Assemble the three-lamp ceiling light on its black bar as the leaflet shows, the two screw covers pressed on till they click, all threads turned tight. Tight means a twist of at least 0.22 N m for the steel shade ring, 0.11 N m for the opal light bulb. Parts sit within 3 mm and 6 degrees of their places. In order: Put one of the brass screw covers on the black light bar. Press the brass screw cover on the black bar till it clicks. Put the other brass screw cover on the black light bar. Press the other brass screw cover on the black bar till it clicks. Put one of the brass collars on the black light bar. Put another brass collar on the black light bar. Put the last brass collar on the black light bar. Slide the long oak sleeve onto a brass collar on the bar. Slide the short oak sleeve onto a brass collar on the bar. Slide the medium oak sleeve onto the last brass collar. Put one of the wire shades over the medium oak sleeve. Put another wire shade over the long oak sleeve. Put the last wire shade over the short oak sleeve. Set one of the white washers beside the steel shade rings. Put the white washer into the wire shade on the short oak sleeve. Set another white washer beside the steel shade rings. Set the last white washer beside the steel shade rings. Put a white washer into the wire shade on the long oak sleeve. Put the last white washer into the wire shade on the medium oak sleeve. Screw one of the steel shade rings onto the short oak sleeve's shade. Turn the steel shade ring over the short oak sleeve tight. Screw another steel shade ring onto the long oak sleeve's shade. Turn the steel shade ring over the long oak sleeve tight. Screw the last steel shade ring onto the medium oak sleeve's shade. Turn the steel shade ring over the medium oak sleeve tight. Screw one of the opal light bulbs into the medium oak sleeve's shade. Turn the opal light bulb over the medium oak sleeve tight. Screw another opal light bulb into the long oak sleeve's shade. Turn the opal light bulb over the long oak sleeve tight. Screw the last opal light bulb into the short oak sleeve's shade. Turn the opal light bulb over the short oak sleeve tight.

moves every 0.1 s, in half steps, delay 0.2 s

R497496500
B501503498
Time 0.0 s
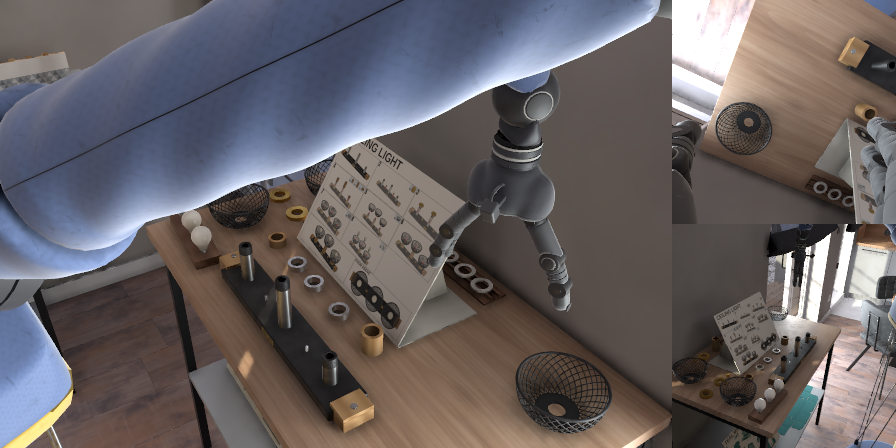C533 R553642434500600499420500560152t500408677i515590678m485590678e537509336

B503510493
B506520487
B510530480
B513539474
B516546469
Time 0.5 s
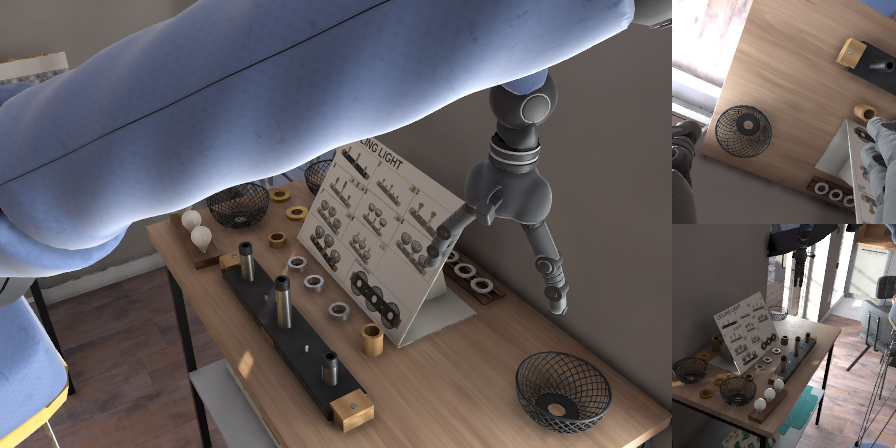C533 R549642433499600500423500563152t500408677i515590678m485590678e530508337

B518553464
B520557461
B521560459
B522562457
B521562458
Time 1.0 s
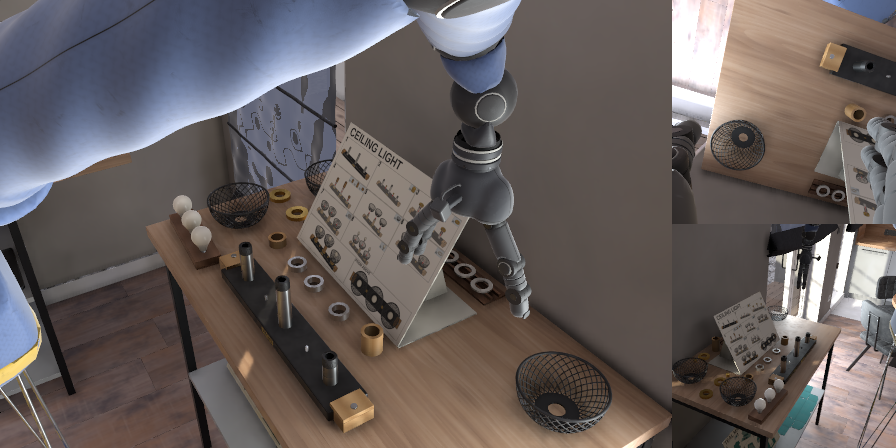C533 R538642432499600500432500573152t500408677i515590678m485590678e505509340

B521561458
B520557462
B518552465
B515545469
B512537475
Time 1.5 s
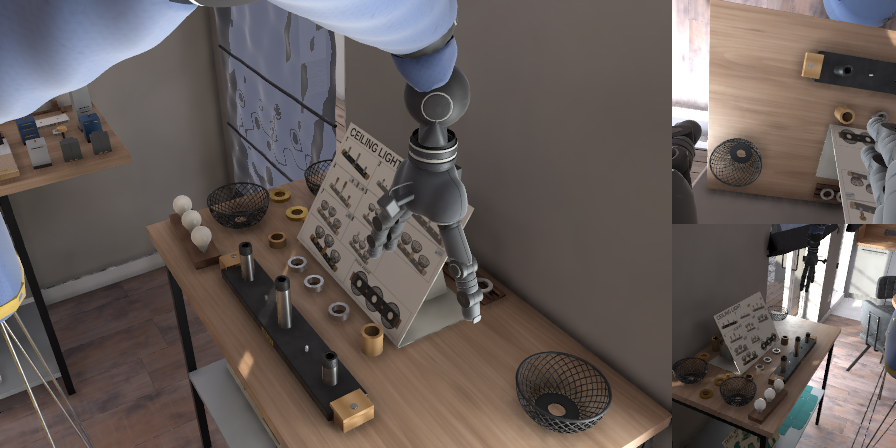C533 R524642434499600500444500583152t500408677i515590678m485590678e478509346

B509529481
B506519487
B503509494
hold
R497498500
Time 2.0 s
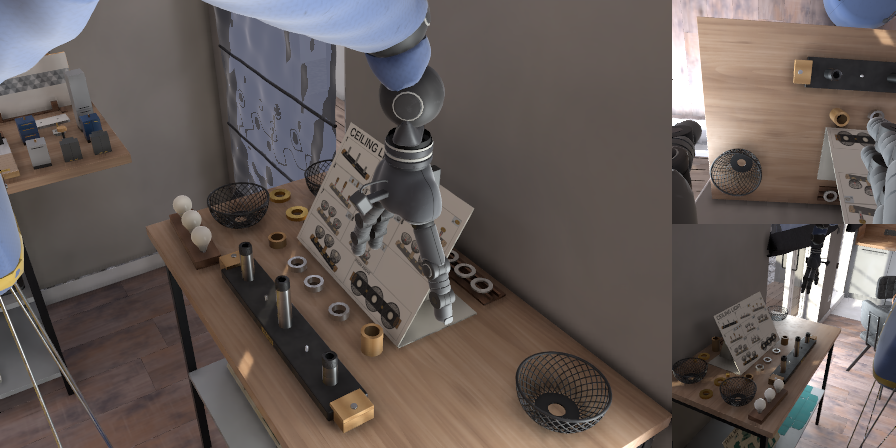C533 R520642434499600500449500586152t500408677i515590678m485590678e467509350

hold
hold
hold
R496496501
hold
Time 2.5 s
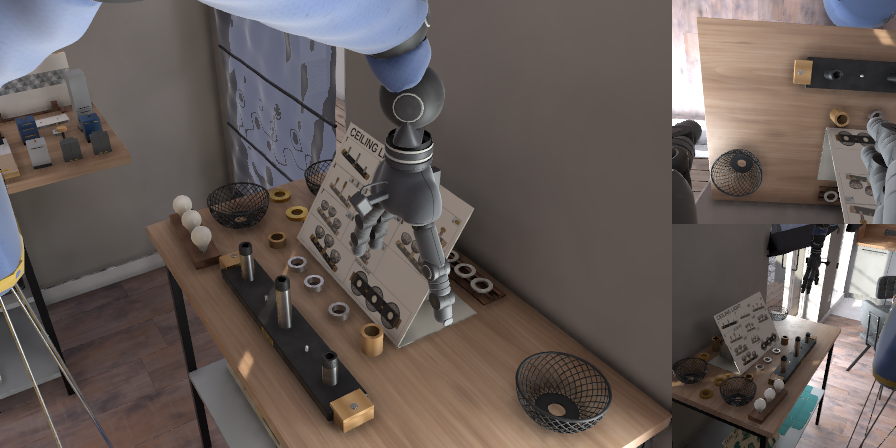C533 R520642435499600500449500586152t500408677i515590678m485590678e467509351

R497498497
R499496496500502500500
R498496494502504499500
R496496495
R496494493500502500500
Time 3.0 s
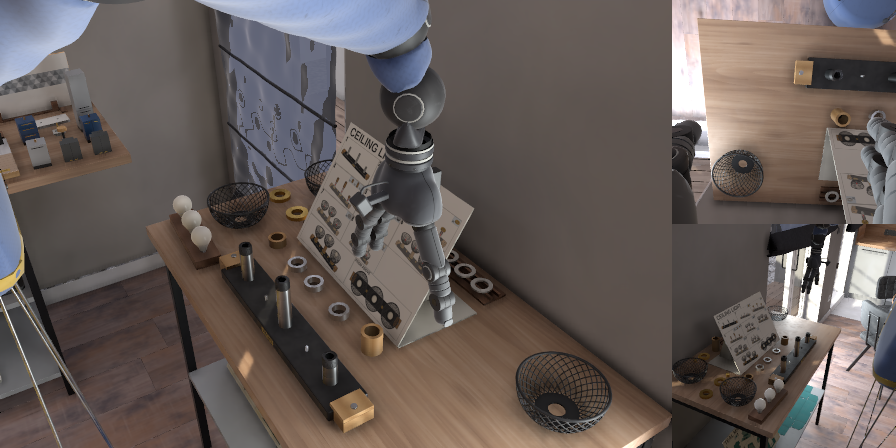C533 R520642433500600500450500587152t500408677i515590678m485590678e466510349

R498494491500504500500
R498496491502504499500e494506487
R498496489502506499500e493504485
R498494486502506499500e491508484
R498494486502506499500e491510481
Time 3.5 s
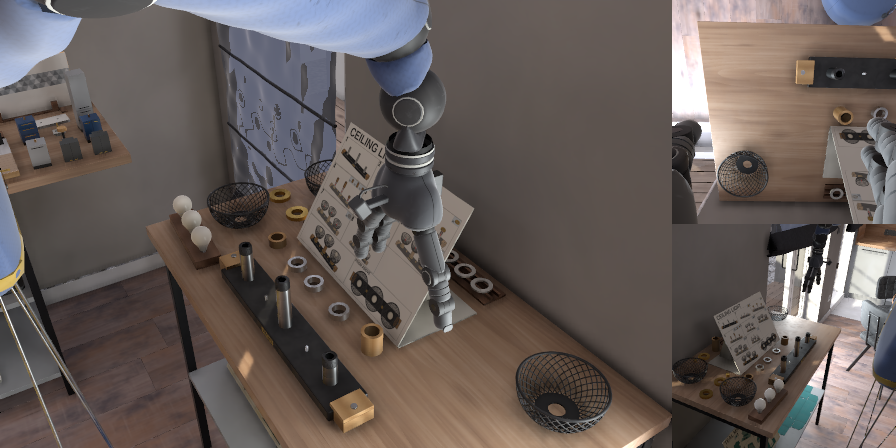C533 R520642430500600501454499589152t500408677i515590678m485590678e464510346

R495496485502506499500e491512481
R497496484502506499500e491512481
R497496484503508500500e490512479
R496496483503508500500
R494498481502508499500
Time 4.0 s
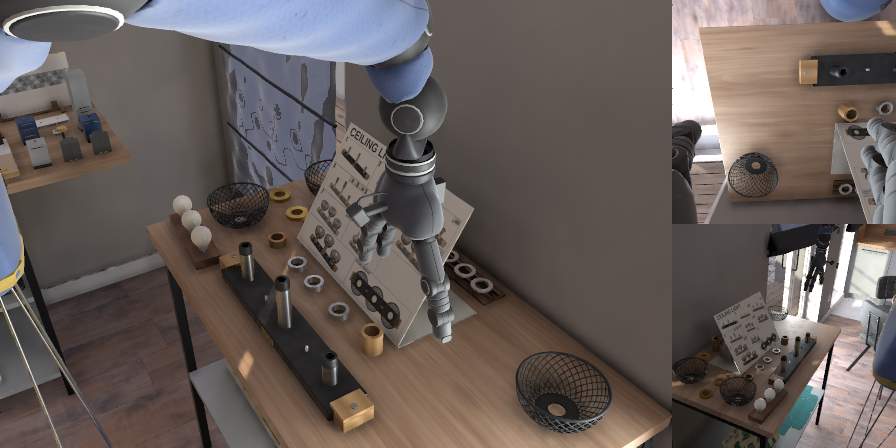C533 R520642426501600504460497592152t500408677i515590678m485590678e461512341

R496498483502508499500e489516475
R496498483504508499500e486516475
R494500481504510499500e485518473
R494500481503510500500e488520474
R494502481503510500500e488522474
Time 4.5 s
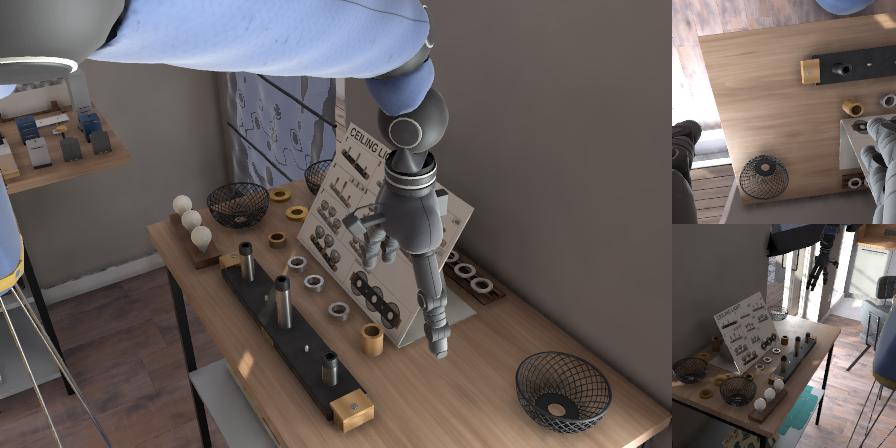C533 R520642421502600507467494594152t500408677i515590678m485590678e457516333

R494502484504510499500e485524471
R491504484506510500500e484528469
R491504484506510500500e484530469
R490506485504510502500e486528472
R490506488504510502500e488530474
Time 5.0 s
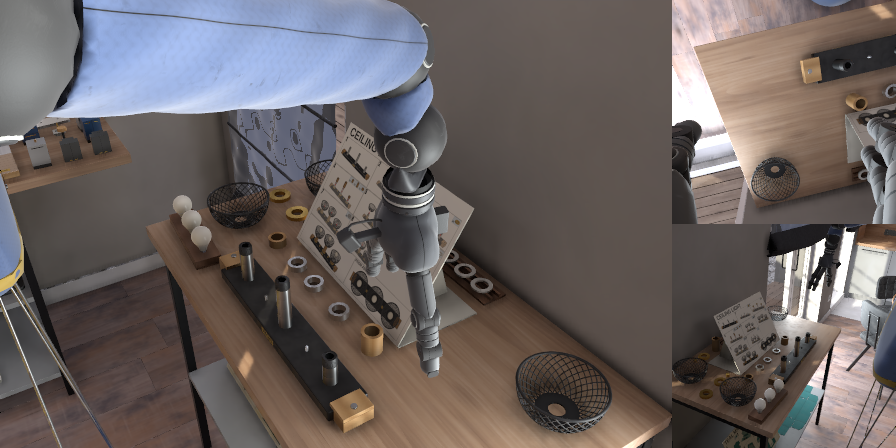C533 R519644416503599511476490597152t500408677i515590678m485590678e452522325

R491508489506512500500e485530473
R491508489506512500500e485532473
R488508492507510502500
R488512495507510502500
R489514496507510502500
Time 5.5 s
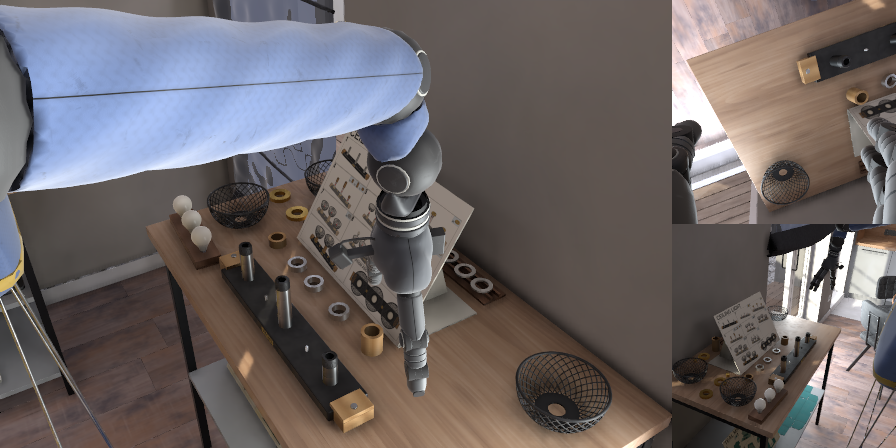C533 R516647412502598517488483598152t500408677i515590678m485590678e447530318

R489514499507510502500
R487514503507510502500
R487514506507510502500
R487516509508510503500e493546482
R486516512507508505500e496556480
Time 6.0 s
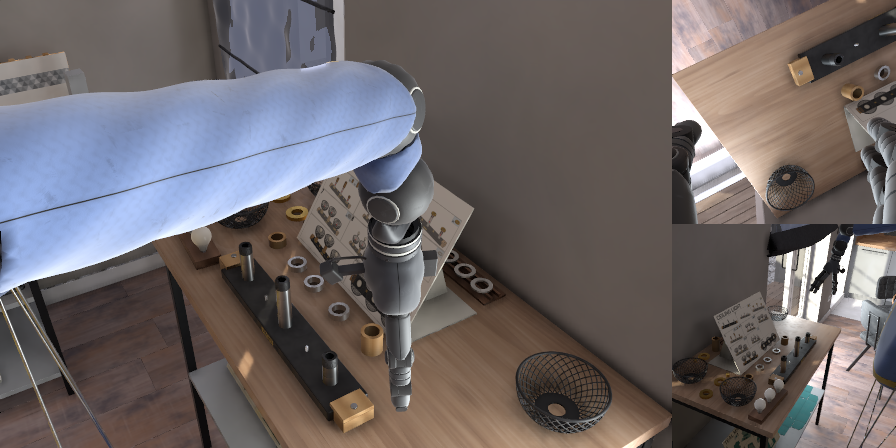C533 R514651413502597523497477597152t500408677i515590678m485590678e444540312

R485518516508508503500e497556484
R484518519508508503500e495550485
R486518523508508503500e498552489
R485518526508508503500e499552490
R485516532508506503500e502550493
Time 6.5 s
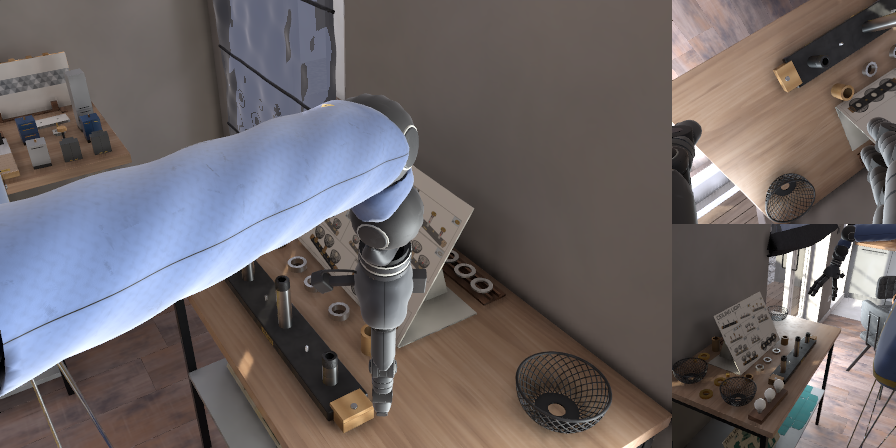C533 R511658418501595532506468595152t500408677i515590678m485590678e443554307

R485516534510506505500e506550500
R485516537508506506500e508550501
R486514541508504503500e510546505
R485514544508504503500e510542505
R485512547510504505500
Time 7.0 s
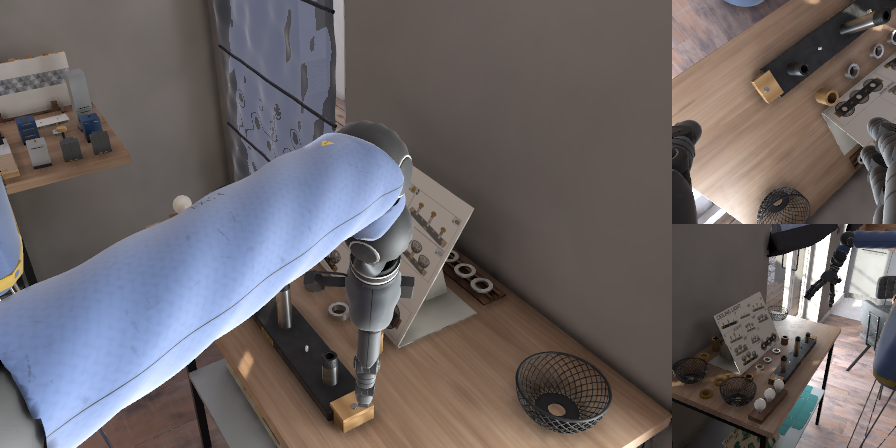C533 R507662427499592538512462592152t500408677i515590678m485590678e445569307

R482510550508502506500
R482508553508502506500e518546511
R482508555507502505500e517536514
R483506563508502503500e520536517
R481506564508500503500e524538522
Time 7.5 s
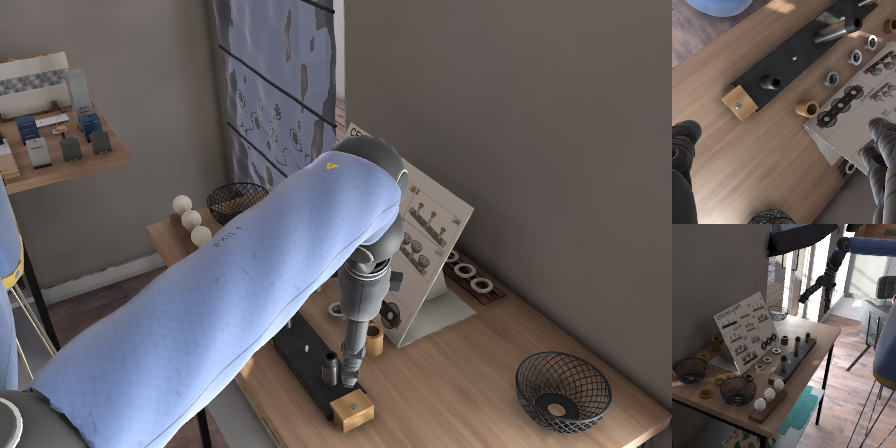C533 R504666440495589545517456588152t500408677i515590678m485590678e450583311

R480502560507500505500e520536520
R479500561507500505500e524534524
R477500562507498505500e526530527
R477498562505498506500e528528529
R476498561505498506500e529522530
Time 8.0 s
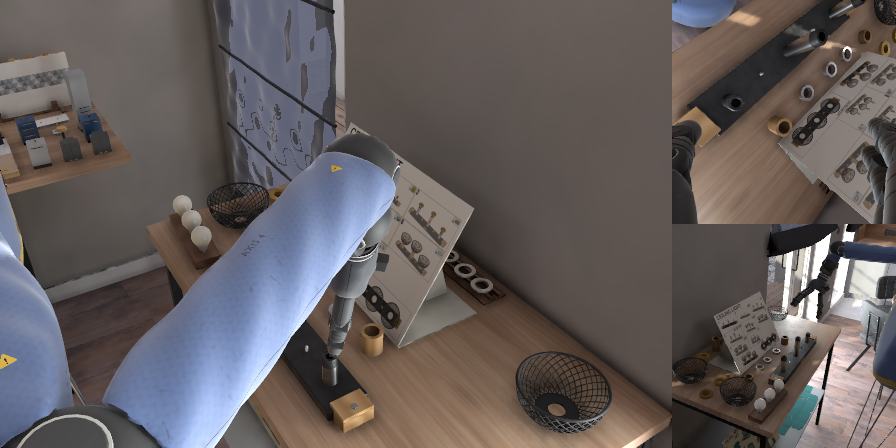C533 R499667458491586551519451585152t500408677i515590678m485590678e458594318

R474498562504496505500e530520532
R470496560502496506500e530516532
R469496559502496506500e531514536
R467496557501496507500e531514536
R468496554500496506500e531508536
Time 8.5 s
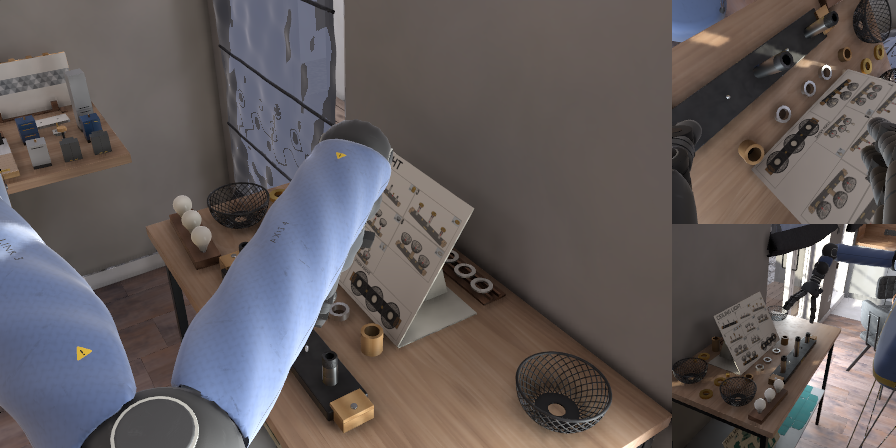C533 R492667474485583553519450585152t500408677i515590678m485590678e467600328

R468496554498496504500e532510541
R468494552498496504500e531504539
R467494550498494504500e531500539
R467492547498494504500e531498542
R467492544495494504500e532494543
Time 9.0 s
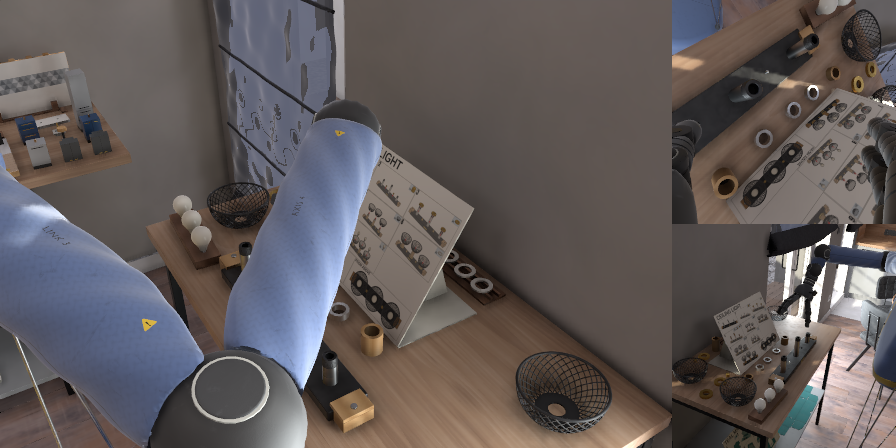C533 R484667489478583551518452586152t500408677i515590678m485590678e477602341

R468490543497494503500e530490540
R467490542496496501500e529490543
R469492537494496502500e528486542
R470492536494494502500e528482542
R472490532494494500500e527476540
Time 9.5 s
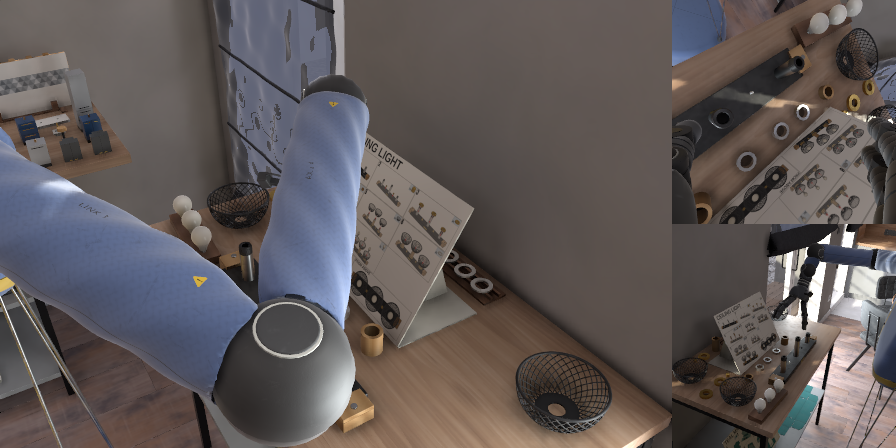C533 R475665500474585546515456589152t500408677i515590678m485590678e487600354

R472490529493494498500e527476543
R472490529493496498500e525476544
R474492525493496498500e522474541
R476492524493496498500e521472540
R477492520492496497500e521470543
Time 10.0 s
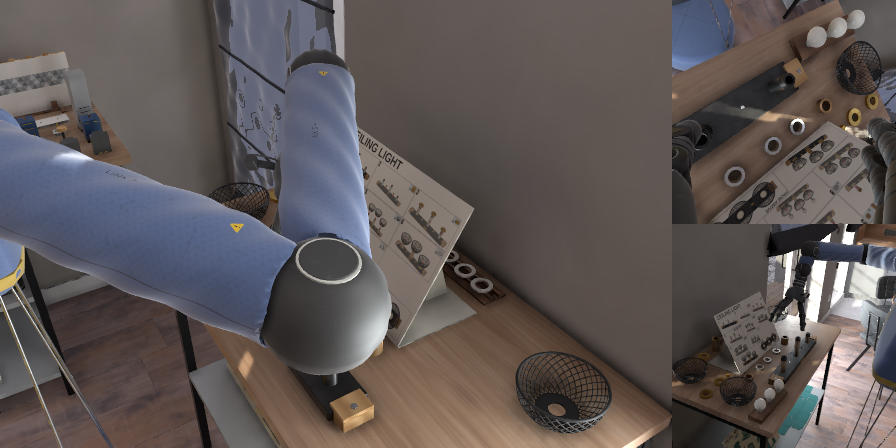C533 R469664508472588540510462592152t500408677i515590678m485590678e494593367

R479492518492496497500e520466541
R480490517492496497500e517468538
R483492514492496497500e514470535
R485492513490496495500e514464538
R487492509490498495500e514464538
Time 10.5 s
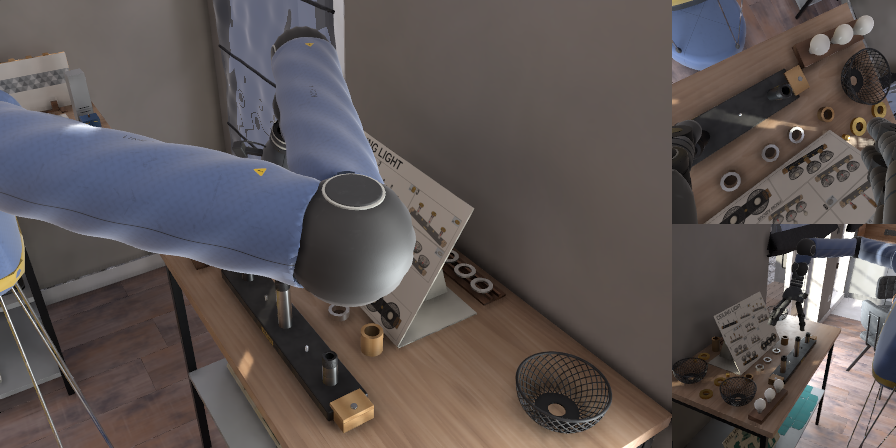C533 R464662513474591532506469595152t500408677i515590678m485590678e500584379

R488492508490498495500
R488494505490498495500e511460531
R491492505492498494500e509452526
R493490504492498494500e507460526
R494492502492498494500e505462524
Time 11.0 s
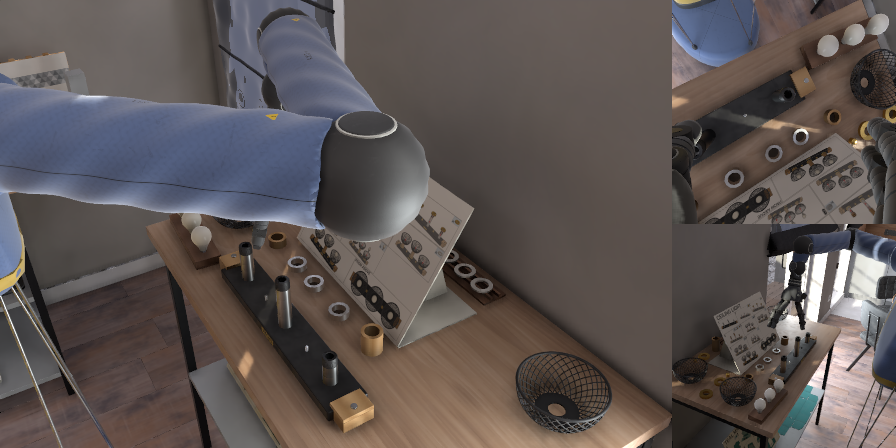C533 R462661514478595524503476597152t500408677i515590678m485590678e503573390

R494494502492500494500e504462526
R496492501492500494500e502466527
R497492500492500494500e503466521
R499492498492500494500e500464524
R500492497492500494500e500468521
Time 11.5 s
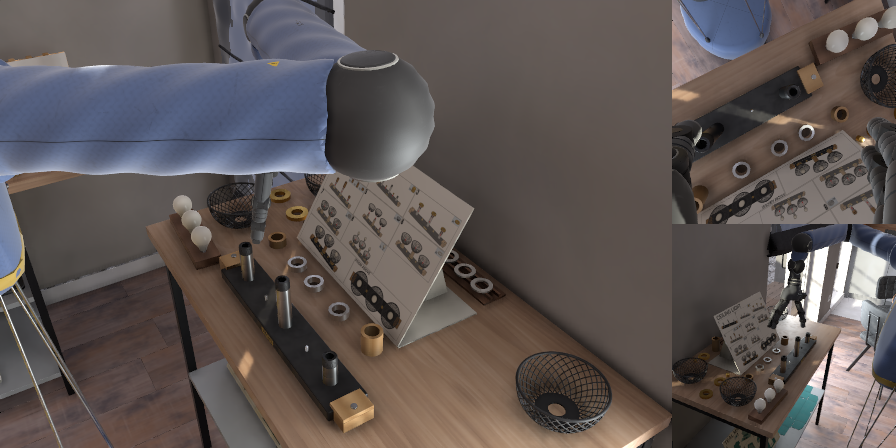C533 R462660514483597516501483599152t500408677i515590678m485590678e504562398

R500492497493500492500e499470520
R500492497493500492500e499468517
R502492496492500494500e499468517
R502492496492500494500e499470517
R502492496493502492500e497472515
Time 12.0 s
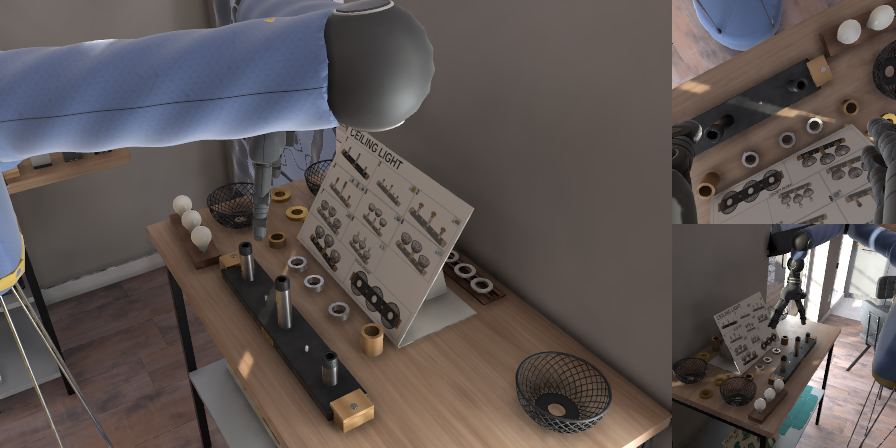C533 R463658513489599510500490600152t500408677i515590678m485590678e504552404

R502492496495502494500e496474511
R502492496495500494500e498478507
R503492497495500494500e498480510
R502494496496502495500e495480510
R502494496496502495500e497482505
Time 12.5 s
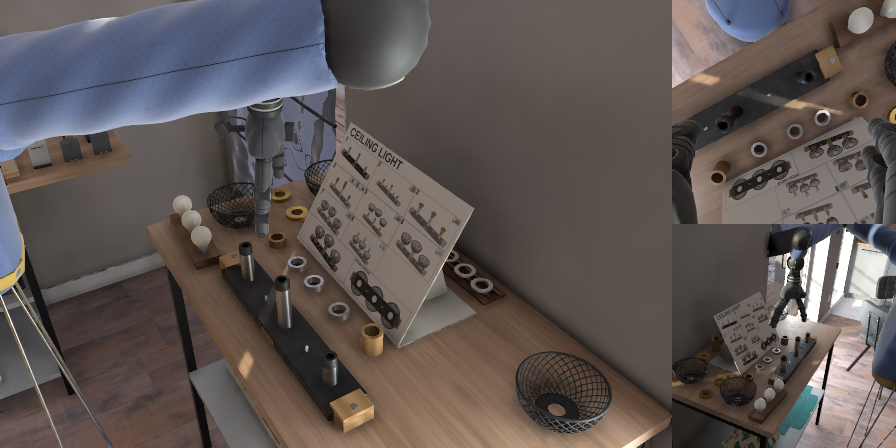C533 R465657511495600505501495600152t500408677i515590678m485590678e503545409

R502492496496500495500e497484505
R502494496496500495500e497486505
R500494497e495488504
R502492499497500497500
R502494499497500497500
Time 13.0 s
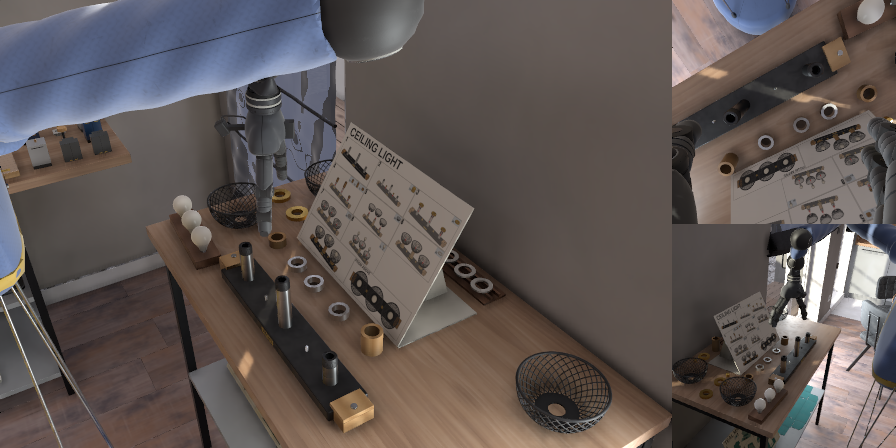C533 R466656510498600502502498600152t500408677i515590678m485590678e502539412

R499496498497502497500
R499496498
R499496498499500498500e497494500
hold
hold
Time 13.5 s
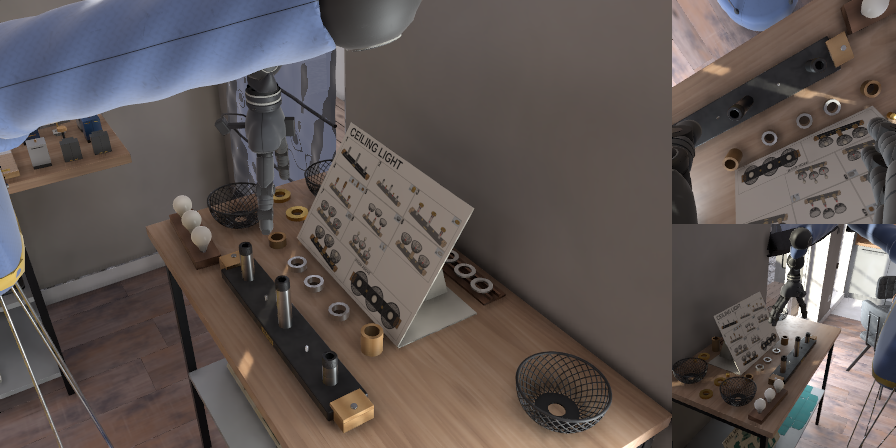C533 R467655509500600500502500600152t500408677i515590678m485590678e502537413

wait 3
R496496501
R494494502
hold
hold
R496498501
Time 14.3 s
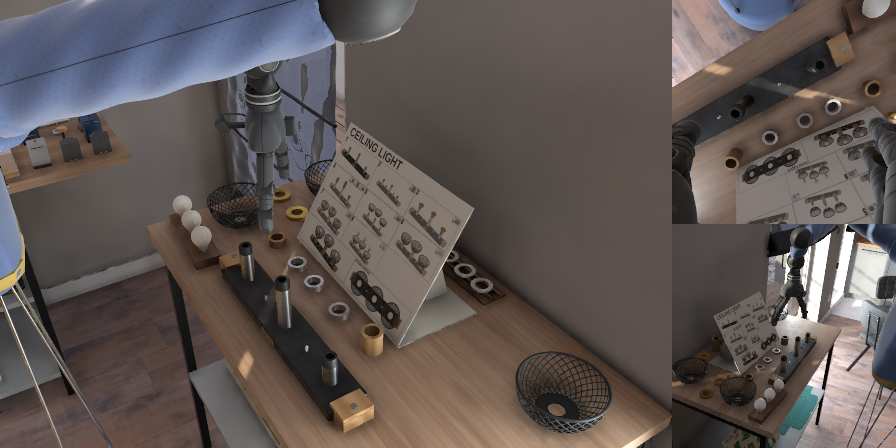C533 R467655510500600500502500600152t500408677i515590678m485590678e502537413

hold
R495490504t500507500i500493500m500493500e497490497
R497472508t500512500i500488500m500488500e487458503
R497462518t500511500i500489500m500489500e484446512
R498466531t500509499i500490499m500490499e489466520
R498478541t500507499i500489499m500489499e496488530
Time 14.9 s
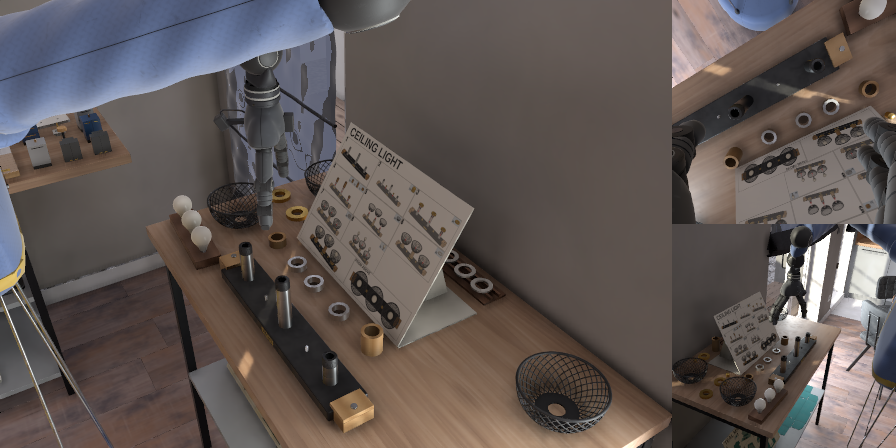C533 R467651511500600500502500600141t500417677i515581679m485581679e499529416

R500490545t500506500i500489500m500489500e500498537
R501498547500502500500t500506500i500488500m500488500
R501506547500506500500t500507500i500487500m500487500
R500508545502508499500t500508500i500488500m500488500
R500510545502512499500t500508500i500488500m500488500
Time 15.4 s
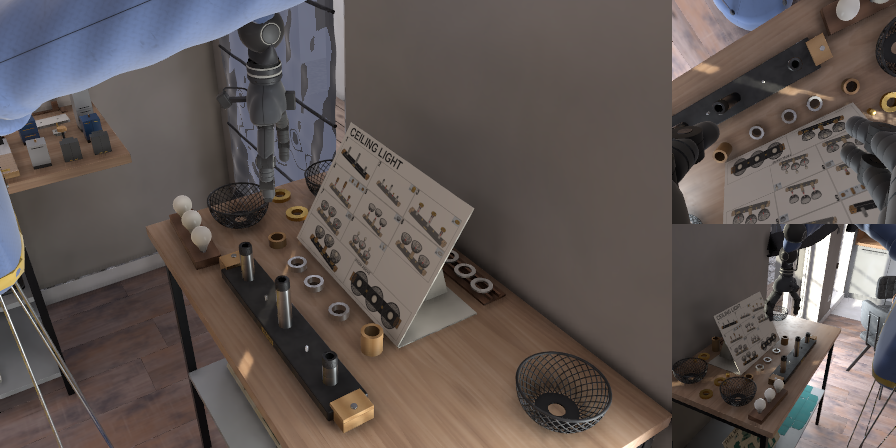C533 R467648522500600500504500600115t500427677i515565678m485565678e499527427

R498514544500512497500t500508500i500488500m500488500
R500518545500514497500t500509500i500488500m500488500
R500518545502514499500t500510500i500488500m500488500e500516543
R500518543502512499500t500510500i500488500m500488500e498514541
R498520541502512499500t500510500i500488500m500488500
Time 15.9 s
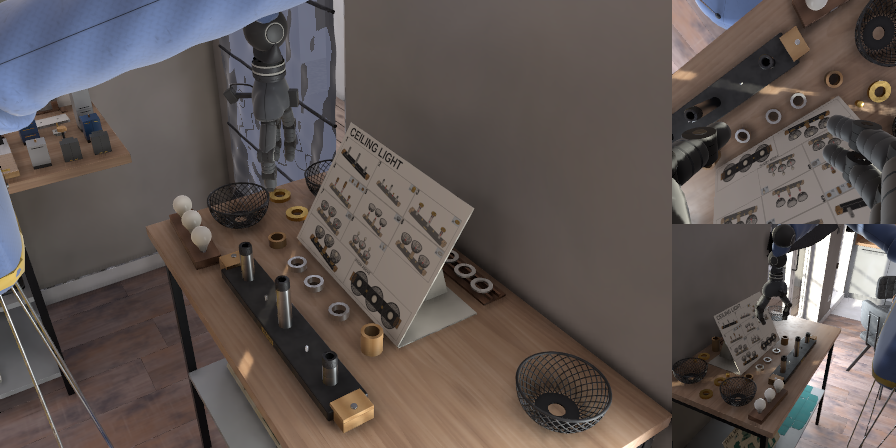C533 R468653536501600500517500599081t500441677i515545678m485545678e499530440

R498520541502514499500t500511500i500488500m500488500
R501520541502514499500t500512500i500488500m500488500
R498522541499512498500t500512500i500488500m500488500
R497524539499512498500t500512500i500495500m500495500
R498524541502514499500t500512500i500495500m500495500
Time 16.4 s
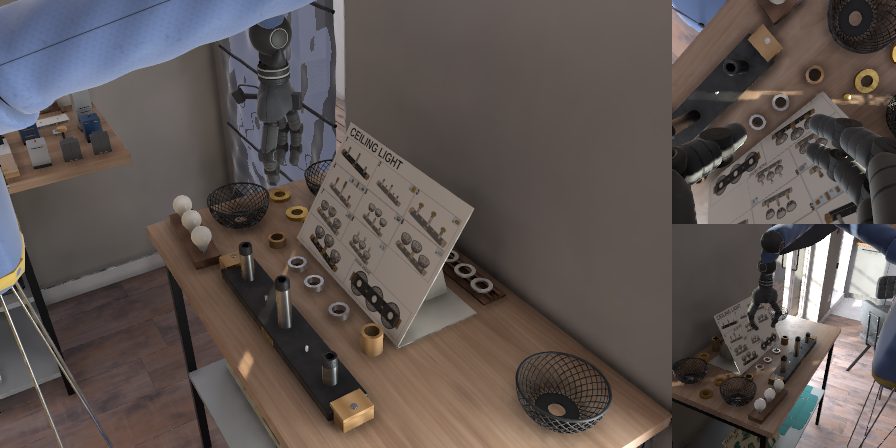C533 R469660547501600499529501596048t500458677i515528678m485528678e499535452

R498524541502514499500t500512500i500497500m500497500e497524537
R498524541500514497500t500502500i500498500m500498500e496520538
R499524538500514497500t500509497i500491497m500491497e494522539
R499526538502512499500t500505500i500499500m500499500e494526536
R499526538502512499500t500510497i500494498m500494498
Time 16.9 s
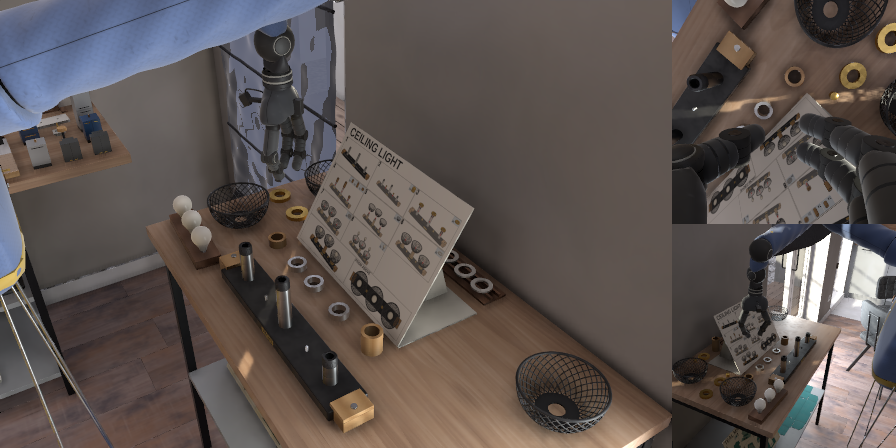C533 R470666557502600498540501592031t500470677i515523678m485523678e497541464

R499526538502514499500t500499501i500503501m500503501
R499528538502514499500t500500501i500503501m500503501
R497530537500512497500
R500528537500512497500
R502528536500514500500
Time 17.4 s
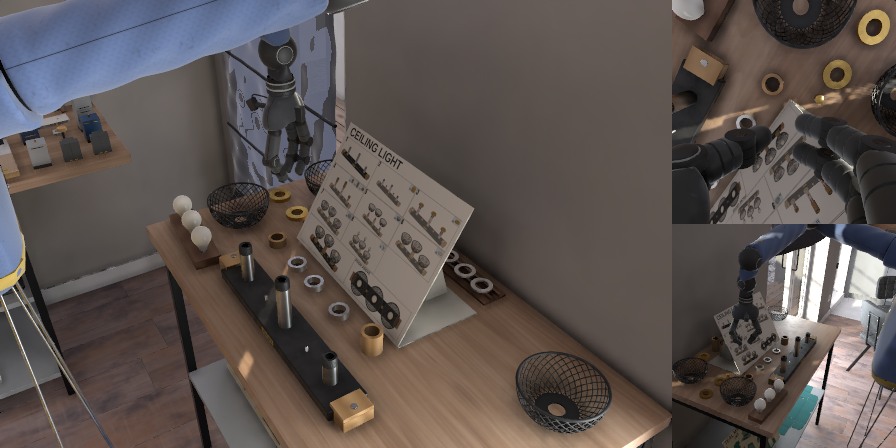C533 R470675568502600498551500586023t500475676i515521678m485521678e495548475

R502530533500514500500
R503532531500514497500e489528536
R503534531500512497500e489526533
R505534530502512499500e491532529
R505536527502514499500
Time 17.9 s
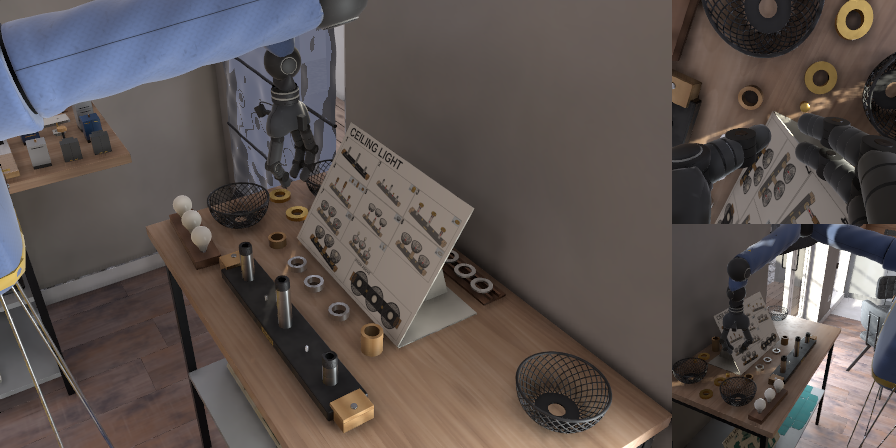C533 R472685578503600497563501578024t500476677i515522678m485522678e492556484

R508538525500514497500
R511538522500512497500
R509538519499512498500
R510538518500514500500
R509536513502512499500e492530518
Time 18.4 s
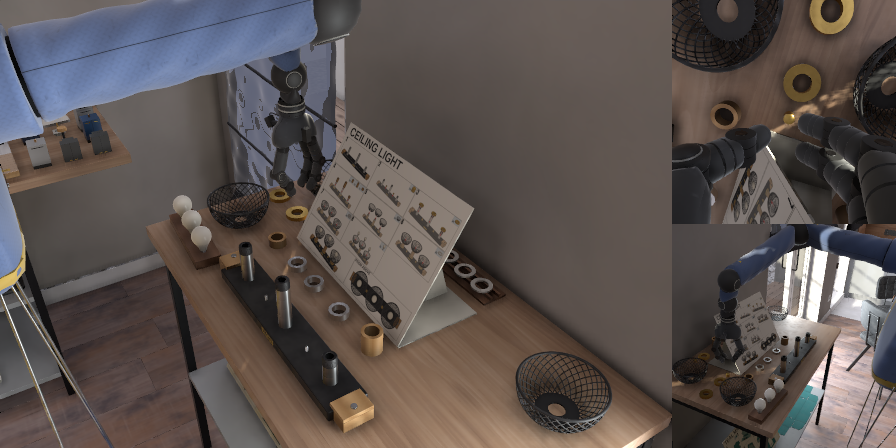C533 R475695584503600496571501570024t500476677i515522678m485522678e490565491

R507528508
R501512504502502499500
hold
hold
R492504494
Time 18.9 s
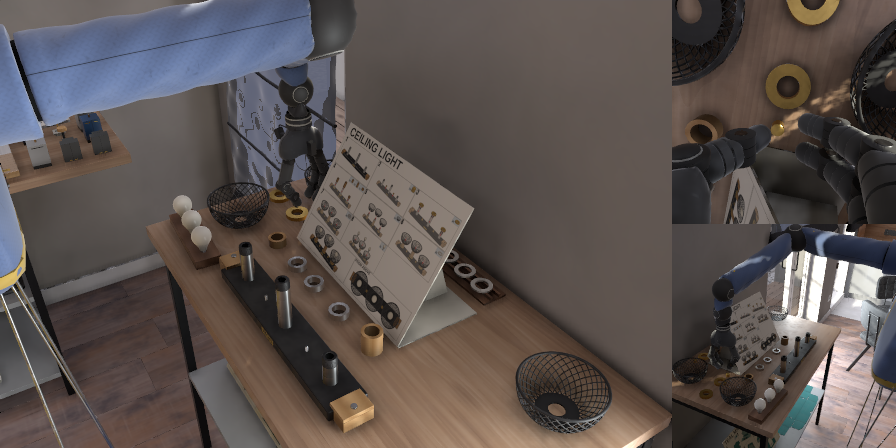C533 R477703587503600496576501565024t500476677i515522678m485522678e489570493

R490514488
R493518485
R500518484
R504518486
R505518488
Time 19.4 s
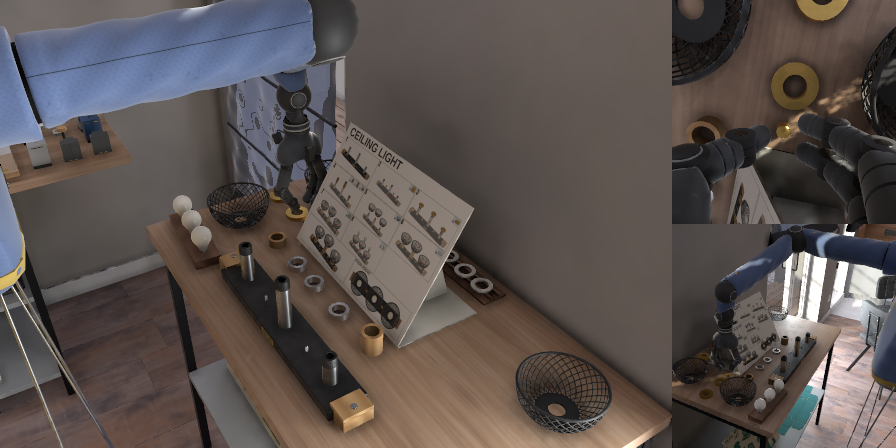C533 R476706584503600496576500565024t500476677i515522678m485522678e490572491

R504520489
R503522492
R500520497
R497518500
R497510500
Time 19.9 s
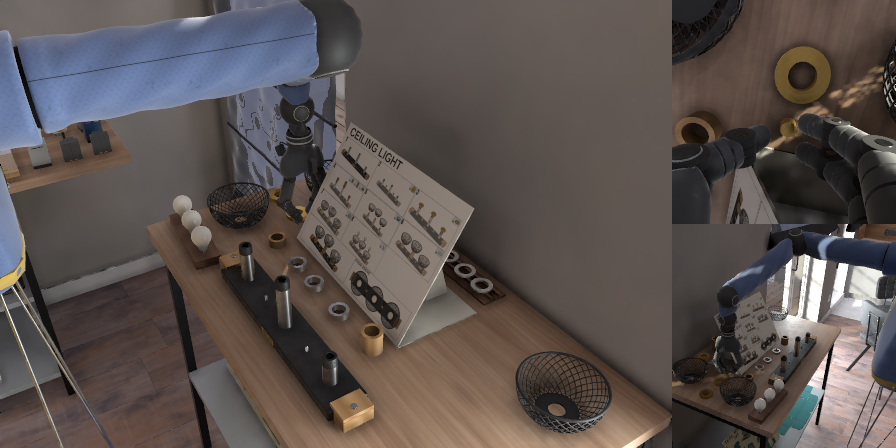C533 R478712581503600496576501565024t500476677i515522678m485522678e491576490

hold
hold
hold
Rt500499500i500501500m500501500
R497498503
R498500501
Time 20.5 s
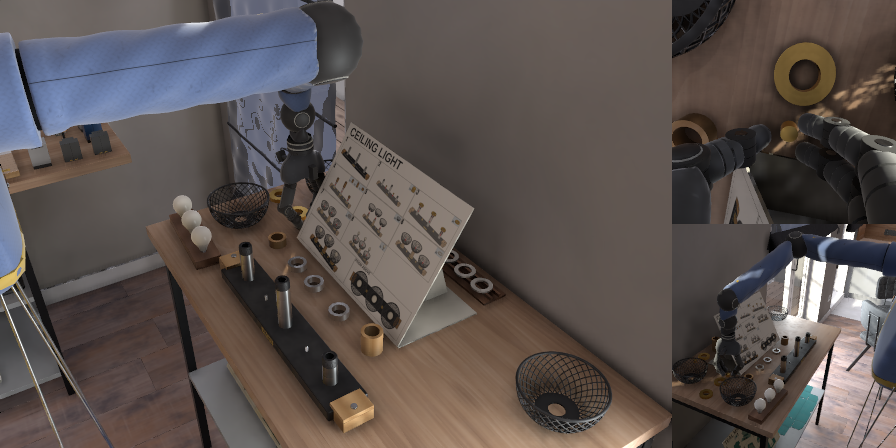C533 R478714581503600496576500565024t500476677i515523678m485523678e491578490

R497500500
R497500500
R497500500
R497502500
hold
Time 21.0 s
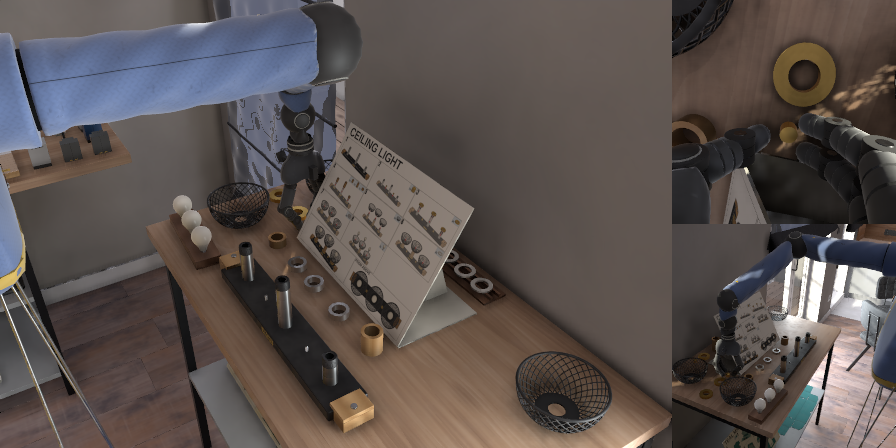C533 R478715581503600496576500565026t500475677i515523678m485523678e491578490

R497500500
R497500500
hold
R498500501
hold
